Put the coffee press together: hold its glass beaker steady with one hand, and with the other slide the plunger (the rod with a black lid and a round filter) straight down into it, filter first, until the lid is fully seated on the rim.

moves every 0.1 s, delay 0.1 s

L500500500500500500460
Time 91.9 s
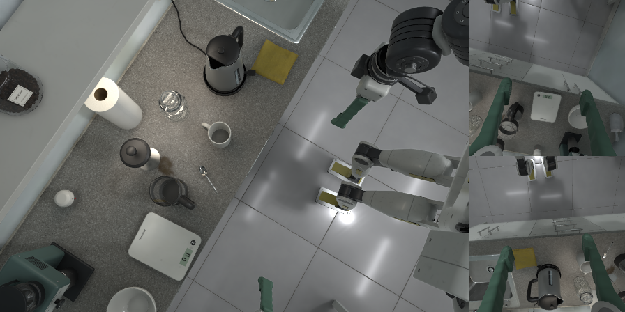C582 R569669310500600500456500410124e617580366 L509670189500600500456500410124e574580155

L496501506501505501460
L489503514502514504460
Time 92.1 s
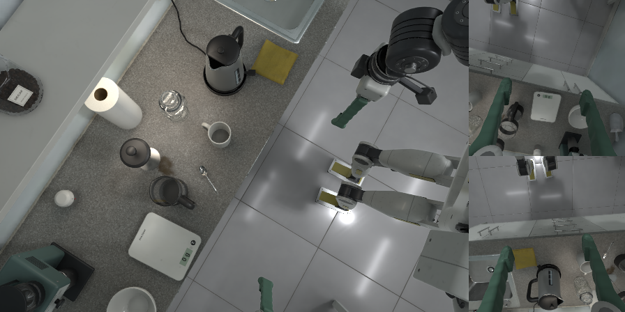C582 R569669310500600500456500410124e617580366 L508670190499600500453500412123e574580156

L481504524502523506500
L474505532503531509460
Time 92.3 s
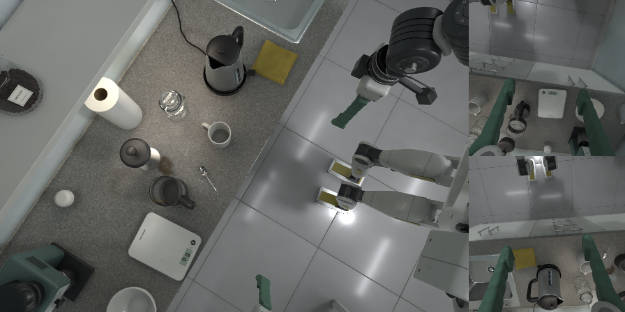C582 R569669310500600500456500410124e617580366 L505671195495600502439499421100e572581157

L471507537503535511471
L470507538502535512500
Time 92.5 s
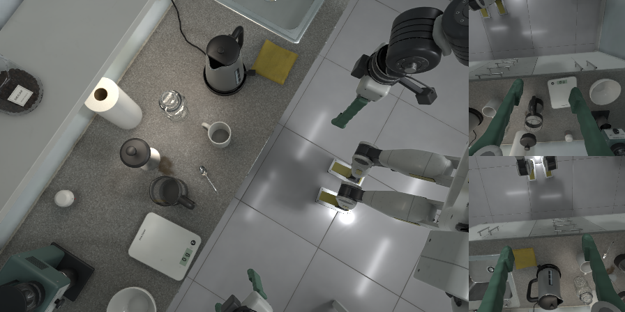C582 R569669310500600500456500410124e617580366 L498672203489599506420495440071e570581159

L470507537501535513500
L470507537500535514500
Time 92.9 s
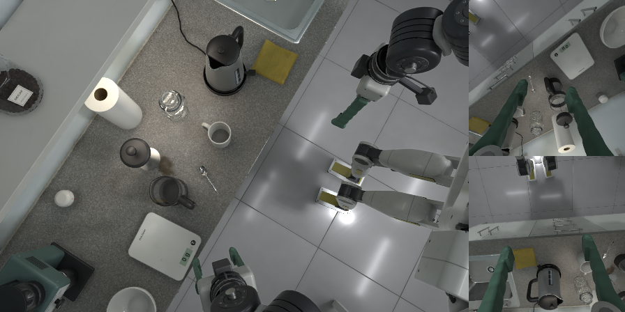C582 R569669310500600500456500410124e617580366 L487675217477596514404480482071e565582162

L470508537496534517500e482511507
L470508536495534517500e482511509
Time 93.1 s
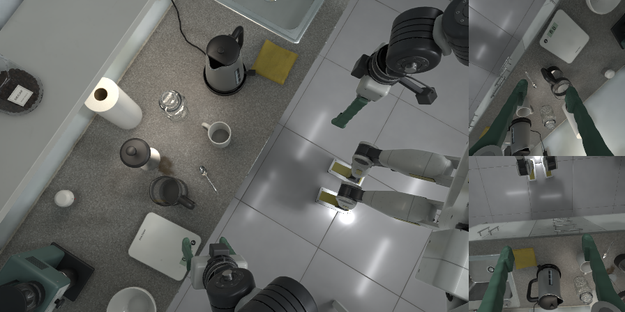C582 R569669310500600500456500410124e617580366 L479677228469593519407466515071e559584166

L470509536494533518500e480514509
L469509536493532519500e480515510
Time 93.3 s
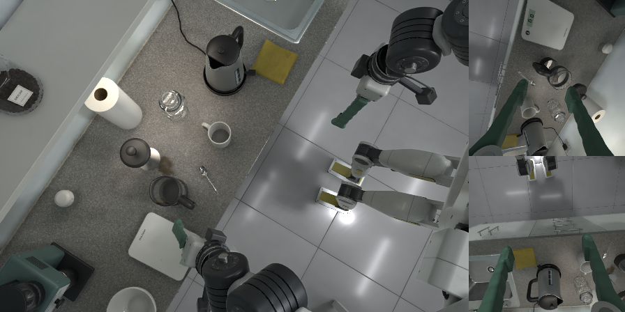C582 R569669310500600500456500410124e617580366 L474679234464591522416459534071e557585168

L469509536491532519500e479517511
L470510536490531520500e479516513
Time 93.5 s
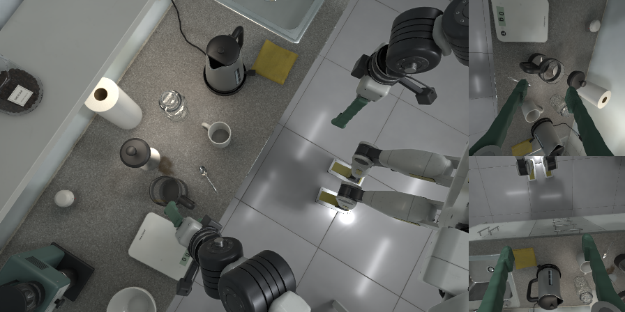C582 R569669310500600500456500410124e617580366 L467681242458587526433451556071e553588171

L469511535490530521500e479518513
L469511535489529521500e479521513
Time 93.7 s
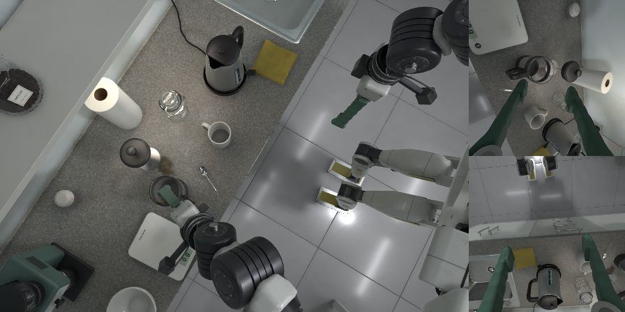C582 R569669310500600500456500410124e617580366 L461683250452583530456448573071e548592174

L470513534487528522500e478525514
L469514533486528523500e477531512
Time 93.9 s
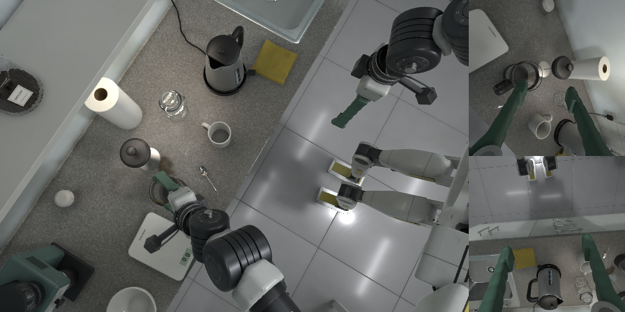C582 R569669310500600500456500410124e617580366 L452687260446576535488452587071e541599180

L469515532485527523500e478533512
L469517531485525524500e479534514
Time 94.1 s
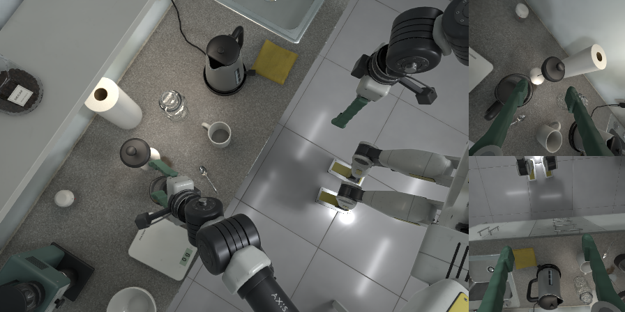C582 R569669310500600500456500410124e617580366 L446691267441571538514463592071e536606183

L471518528485523523500e482533513
L475518522486519521500e484532512
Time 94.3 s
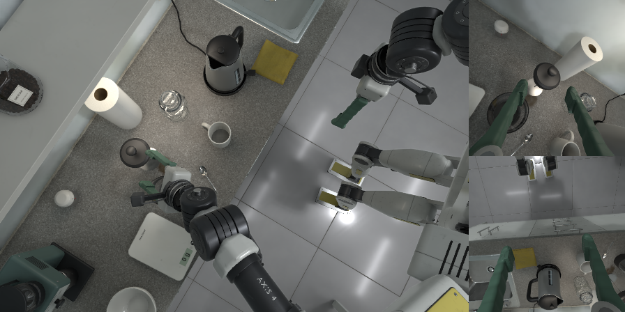C582 R569669310500600500456500410124e617580366 L441694272437567540531474591071e533609185

L480516516488515518500e489526509
L485514510491511514500e492520507
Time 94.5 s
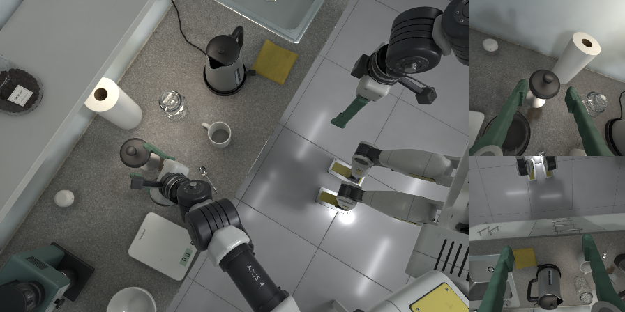C582 R569669310500600500456500410124e617580366 L436698277434562542546489588071e530616188

L491509506495507509500e495514503
L496503503
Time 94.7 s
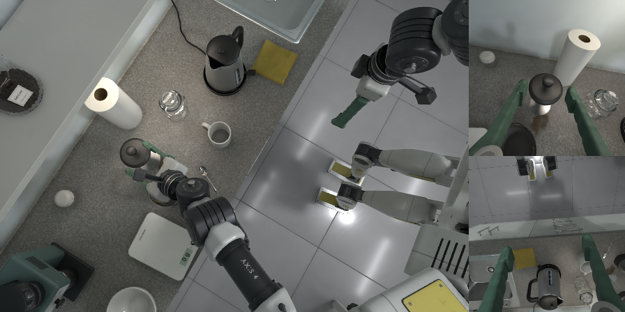C582 R569669310500600500456500410124e617580366 L433700279431558544554499584071e528622190

hold
hold
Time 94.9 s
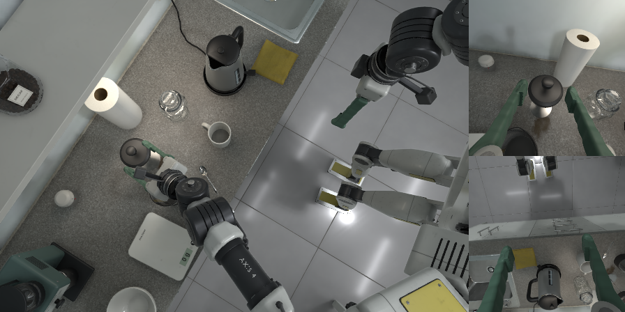C582 R569669310500600500456500410124e617580366 L432701279431557544554500584071e528622190

R499500500500501500460 L500501500
R491503501498506503460 L495505504
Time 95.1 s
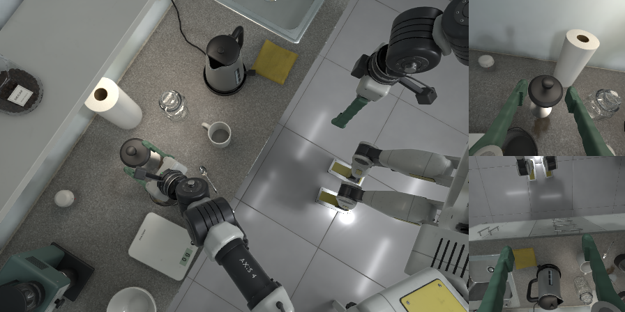C582 R569669310500600500456500410123e617580366 L432701279431557544554500584071e527622190

R482506502495512506460 L490509508e495512510
R472508503492519509460 L486512511e493519512
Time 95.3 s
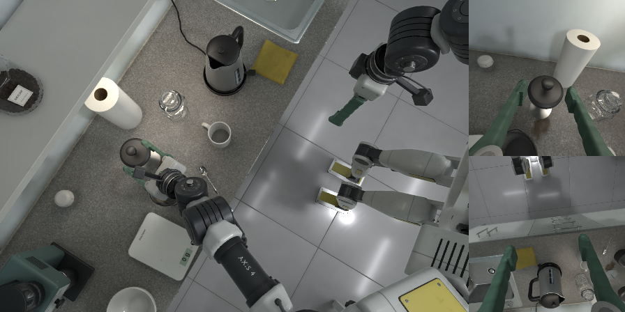C582 R567670310497600498451497413106e616581367 L431702280431557545554500584071e527623191

R465510504490524511471 L485512510500500500474e494518512
R463511503488525511500 L486510509
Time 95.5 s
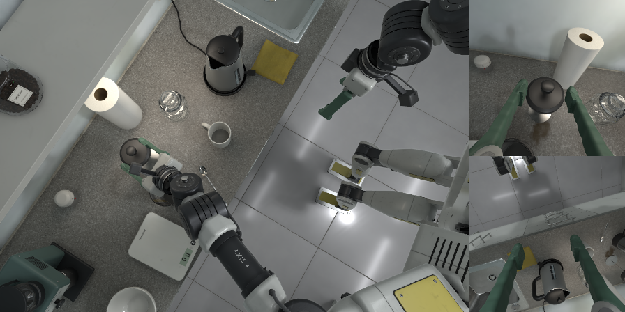C582 R560672310489599493438487423078e615585372 L428705283431557544554500584071e526627194

R463511502486525511500 L489509507
R463511502485524510500 L492506506
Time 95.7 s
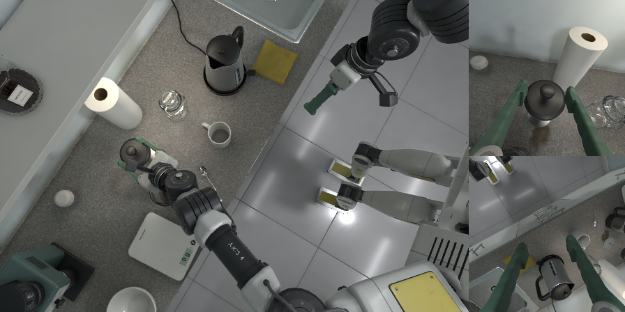C582 R549675311476596485423472442071e613592380 L424708285431557545554500584058e524631198

R463511503484524509500 L495506504500500500460
R463511502482524509500 L496504502500500500460
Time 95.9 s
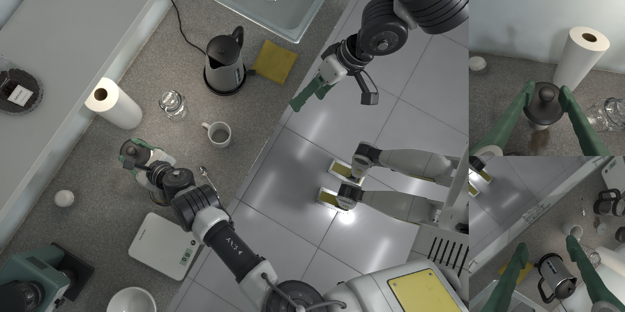C582 R541678312467592479416461461071e612599386 L423709286431557545554500584032e524632200

R463511501481523508500 L497502501500500500468
R463511501480522507500
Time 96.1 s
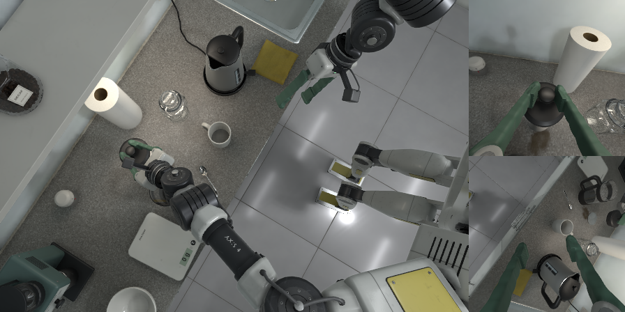C582 R533680312457586473414452483071e611606391 L422709286431557545554499584026e524632201

R463512501479521507500
R463512501478520506500
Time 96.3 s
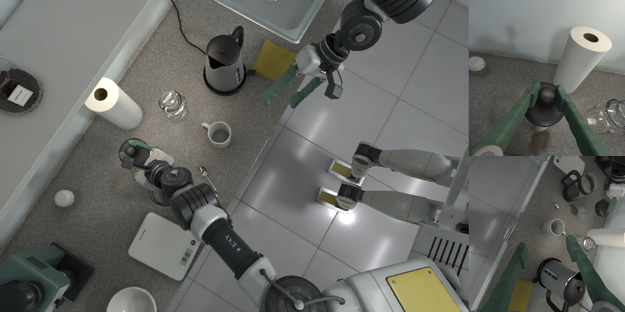C582 R527682312451581469415448500071e610610393 L422709286431557545554499584025e524632201

R463512500477519505500 L501499501
R463512499476518504500e498544514 L506491502499502500500
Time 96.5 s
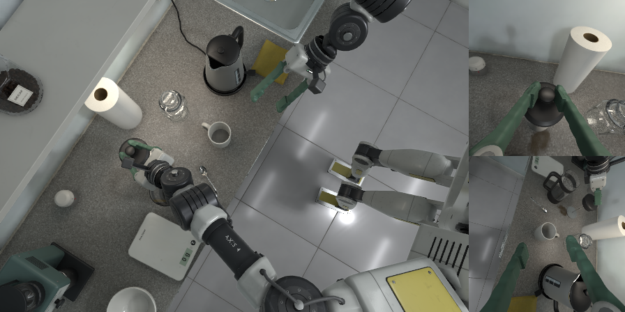C582 R519685313443574464418447521071e609619398 L423709286431557545554499584025e524632201

R464513497475517504500e499546512 L514482503499505500500
R465513496474516504500 L532480507500508500500
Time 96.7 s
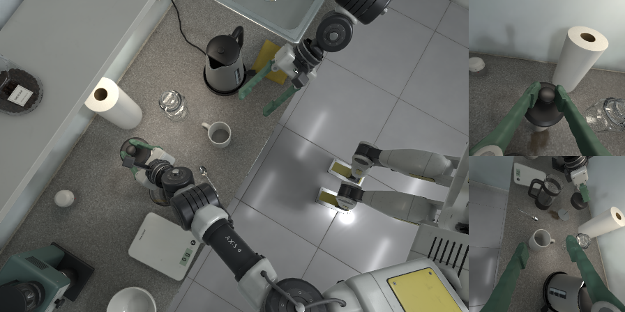C582 R508688312434563459425452546071e608634401 L425705287433558546557500582025e524629199

R466513495473515503500 L550487511500510500500
R466513494472513503500 L556494513500512500500
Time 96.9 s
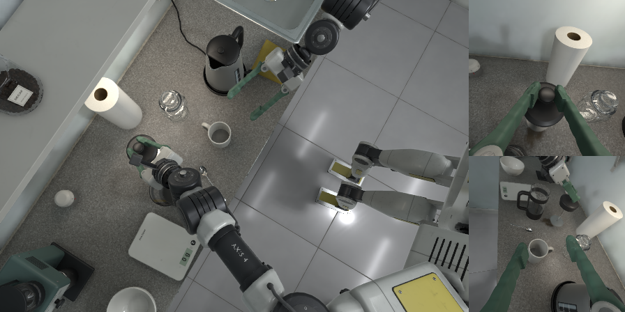C582 R501691312428553455433463564071e608645402 L436702289436557551563501578025e526625193

R467514493472512503500 L555503513500512499500e506497476
R470514492474510502500 L545512511501510499500e503504483
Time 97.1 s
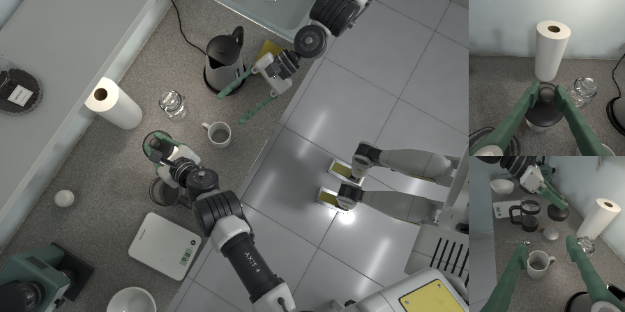C582 R495694311424545452438473573071e608651402 L446702291440558555568501573025e527624190

R475512491477507502500 L532516508501508500500e501508489
R482510492482505502500 L518515504500505500500e500508494
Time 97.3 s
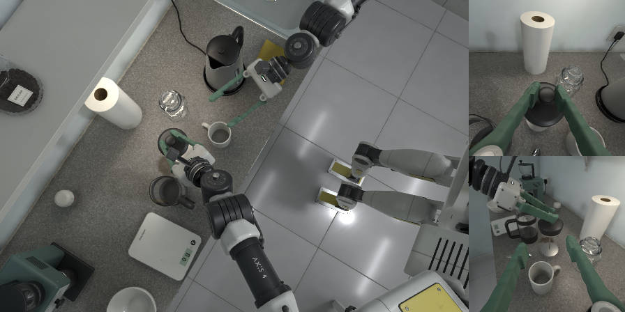C582 R489697309421535450443487581071e607662399 L455705293444558559573500569025e528624186

R488508493487504501500 L507511501500503500500e499507498
R494503496493502501500 L502506501e499504500
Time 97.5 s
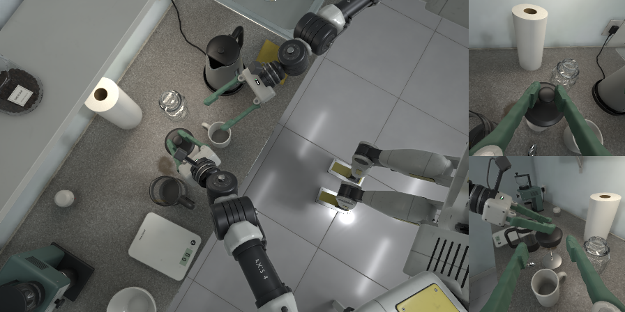C582 R485699307418528449447499585071e607672395 L458709294446558561575500566025e528627185

Le500502499
hold
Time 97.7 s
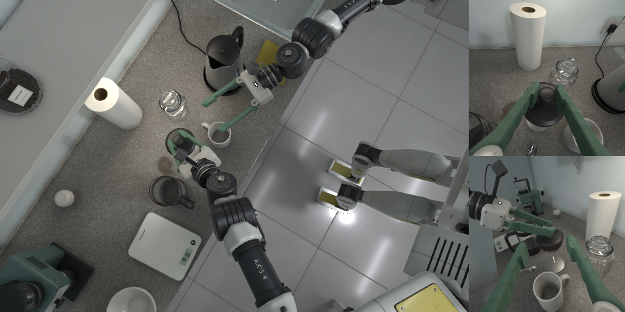C582 R484699307418526449447500585071e607673395 L458709294446557562576500566025e528627185

hold
R499500500 L500501499500500500540
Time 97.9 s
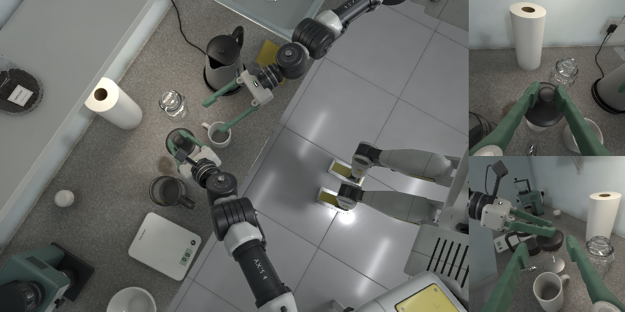C582 R484699307418526449447500585071e607673395 L458709294446557562576500566025e528628185

L500500499500500500540
L500500500500500500540
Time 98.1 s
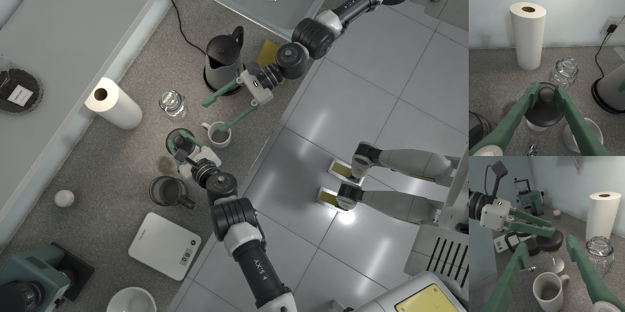C582 R484699307418526449447500585071e607673395 L458709294446557562576500565035e528628185

L500498500500500500535
L504495496
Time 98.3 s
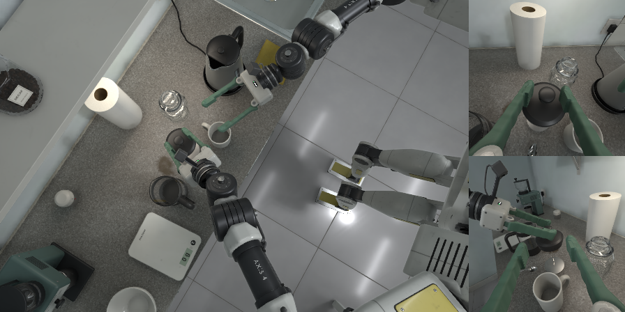C582 R484699307418526449447500585071e607673395 L458709294446557562576500565063e528627185

L509489490
L516479481
